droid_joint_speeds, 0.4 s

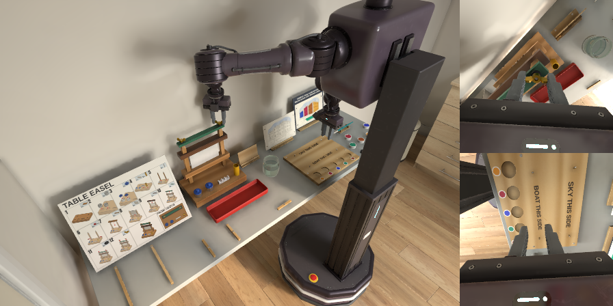R joints 74 13 -132 119 -56 -35 -78, 193 -73 932, 0 -2 -100, 100 0 0, 28. L joints 93 64 -112 98 -70 -1 75, 456 352 1065, 0 0 -100, -75 -67 0, 35. Torso joints 943. Base. Camera -463 873 1797, 64 -39 -66, -57 -82 -7

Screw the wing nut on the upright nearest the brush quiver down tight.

[0.00, 0.00, 0.00, 0.01, -0.01, 0.00, 0.01, 0.75, 0.14, -0.03, -0.18, 0.01, 0.06, 0.06, -1.22, 0.58, -0.002, 0.000, 0.000, 0.000]
